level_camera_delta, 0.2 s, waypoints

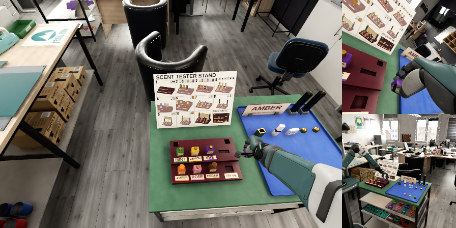R 329 659 292, 0 100 0, 37 0 93, 11, tips 16 33 124, 21 58 125, 3 59 126. Base. Head 87 53. Camera 776, 0 80 61, 100 0 0

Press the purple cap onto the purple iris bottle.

R445487512500489500489t503528488i499483493m501489495 B500500500
